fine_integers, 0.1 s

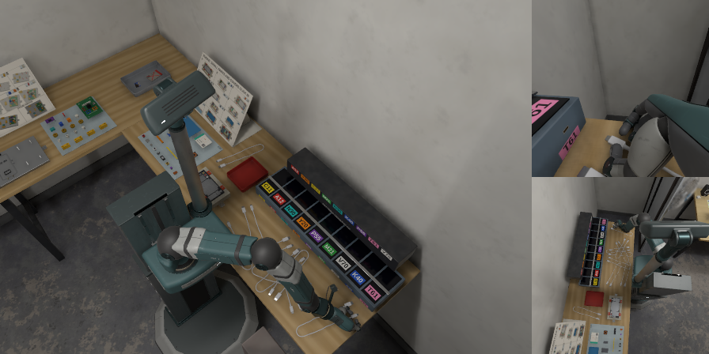R 579 412 -2, 6 68 -73, 99 -15 -5, 8, tips 18 30 106, 18 63 107, 6 43 75. Base. Camera 794 -141 1703, -46 34 -82, 63 78 -3
57944,41234,-154,-19259,-16284,-7110,828,1796,2975,10597,1784,6266,10713,622,4340,7455,0,0,0

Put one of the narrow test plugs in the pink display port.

58119,41259,-450,-19064,-16854,-7435,943,1696,3004,10665,1737,6412,10750,620,4326,7468,7,0,-3
